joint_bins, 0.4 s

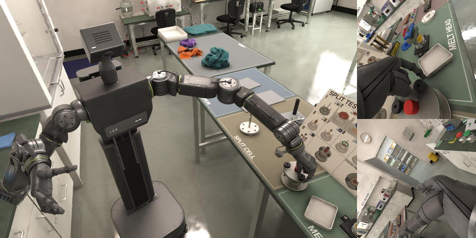R joints 16 54 19 141 49 -67 132, 476 -272 409, 69 73 4, 71 -65 -27, 81, tips 13 -10 103, 18 89 104, 3 90 105, -11 90 102, -24 88 86. L joints 85 50 -98 51 78 -44 28, 673 471 92, 0 0 -100, -95 -33 0, 7, tips -3 -25 105, 28 -52 106, 6 -38 62, -8 -35 55, -18 -33 50. Torso joints 743. Base. Camera 936 -199 852, -70 39 -60, 54 84 -8

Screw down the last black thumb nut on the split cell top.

128 128 128 128 128 128 128 255 128 128 128 128 128 128 128 128 128 128 128 128 128 128 128 128 128 128 128 128 128 128 59 142 134 128 114 122 128 128 128 128 128 128 128 128 128 128 128 128 128 128
